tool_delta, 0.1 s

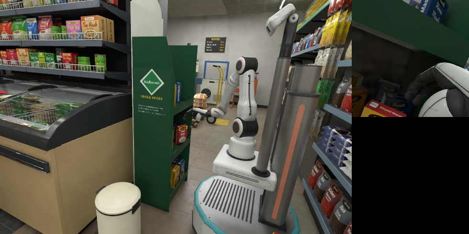R 129 448 1419, -55 82 18, -54 -51 67, 64, tips 21 24 176, 34 109 178, 9 109 178, -14 57 94, -30 56 85. Camera 1093, 1 28 96, 100 -5 0

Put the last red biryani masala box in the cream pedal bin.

R501500502t500500500m500500499r500500500l500500500
